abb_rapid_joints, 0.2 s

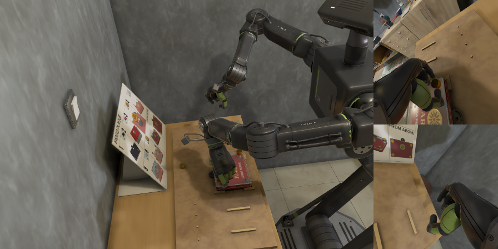R joints 113 55 -125 124 -121 88 -58, 442 -303 129, 0 0 -100, 64 -77 1, 21, tips 17 22 106, 17 72 108, 7 43 74, -10 41 65, -21 39 60. L joints 87 2 -110 67 -91 107 -10, 483 72 47, 0 0 -100, 27 -96 0, 16, tips 17 -25 106, 17 -70 108, 6 -43 74, -10 -40 66, -22 -39 59. Torso joints 421. Base. Camera 550 970 992, 2 -80 -59, -99 6 -11
T_ROB_R: MoveAbsJ [113.0,55.0,-125.0,124.1,-121.4,88.0,-58.2], vmax, fine, tool0;
T_ROB_R: g_MoveTo 20.7;
T_ROB_R: Set_thumb [17.0,22.2,106.3];
T_ROB_R: Set_index [16.5,72.4,107.9];
T_ROB_R: Set_middle [6.7,43.4,73.6];
T_ROB_R: Set_ring [-10.1,40.7,65.4];
T_ROB_R: Set_little [-21.5,39.1,59.5];
T_ROB_L: MoveAbsJ [87.2,1.9,-109.6,66.9,-90.9,107.2,-9.8], vmax, fine, tool0;
T_ROB_L: g_MoveTo 16.4;
T_ROB_L: Set_thumb [17.1,-24.9,106.2];
T_ROB_L: Set_index [16.9,-69.6,107.5];
T_ROB_L: Set_middle [5.9,-43.1,74.3];
T_ROB_L: Set_ring [-10.0,-40.3,65.8];
T_ROB_L: Set_little [-21.6,-39.4,59.3];
Set_torso [421.5];
Set_base [0.0,0.0,0.0];

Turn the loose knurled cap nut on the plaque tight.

T_ROB_R: MoveAbsJ [113.5,55.1,-124.8,124.2,-120.8,88.3,-58.5], vmax, fine, tool0;
T_ROB_R: Set_index [16.4,72.4,107.9];
T_ROB_R: Set_middle [6.7,43.9,73.1];
T_ROB_R: Set_ring [-10.1,40.7,65.5];
T_ROB_R: Set_little [-21.2,39.1,59.5];
T_ROB_L: MoveAbsJ [85.8,-0.3,-108.1,52.7,-78.4,109.8,6.2], vmax, fine, tool0;
T_ROB_L: Set_thumb [17.0,-24.5,106.2];
T_ROB_L: Set_index [16.6,-69.5,107.4];
T_ROB_L: Set_middle [5.7,-43.2,73.8];
T_ROB_L: Set_ring [-10.0,-40.4,65.4];
T_ROB_L: Set_little [-21.4,-39.3,59.6];
Set_torso [418.0];
Set_base [0.0,-0.2,0.0];
